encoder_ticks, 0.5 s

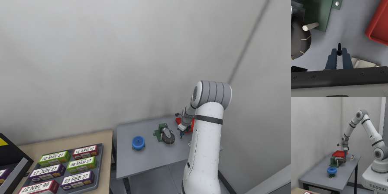R joints 21 33 111 0 36 -55, 524 -175 74, 0 0 -100, 56 -83 0, 12. Torso joints 539. Camera 14 146 744, 86 -3 -52, -4 -100 0
2282,2422,3314,2045,2458,1426,12,539

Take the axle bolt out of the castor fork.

2283,2429,3317,2045,2448,1425,0,539
